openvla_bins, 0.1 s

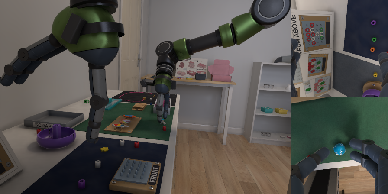R 57 69 737, -4 98 18, 24 -17 96, 33, tips 0 -26 145, 12 25 146, -12 25 146. L -136 10 298, -52 81 27, 82 56 -9, 126, tips 0 75 145, 12 -74 147, -12 -74 147. Base. Camera 233, 4 -98 -19

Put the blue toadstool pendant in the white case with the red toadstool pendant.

128 129 128 128 128 128 69 128 128 128 128 128 128 128 128 128 128 128 128 128 128 128 255 128 128 128 128 128 128 128 128 128 128 128 128
